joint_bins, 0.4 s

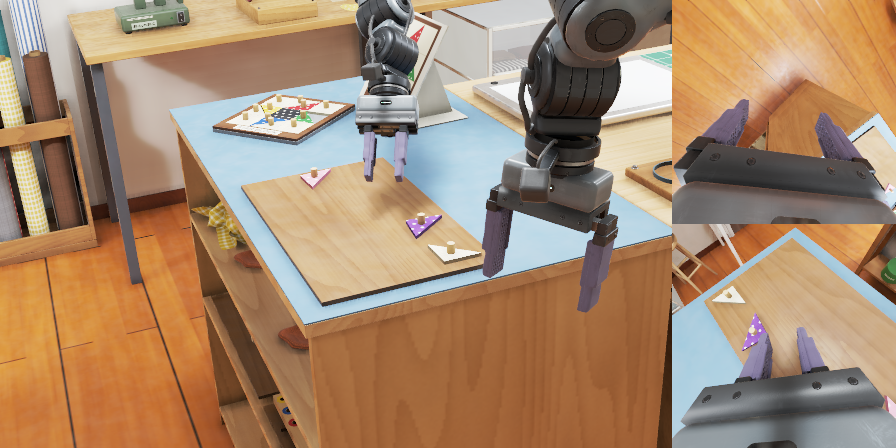R joints 54 47 -123 104 11 -16 -126, 345 -102 81, 34 60 -73, 87 -49 0, 36. L joints 16 72 -36 102 -67 -21 -42, 388 455 180, 13 -2 -99, 55 -83 9, 94. Torso joints 666. Base. Camera 815 1188 653, -26 -86 -43, -95 32 -7

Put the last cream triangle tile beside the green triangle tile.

143 93 129 113 88 148 121 99 128 128 128 128 128 128 128 255 128 128 128 128
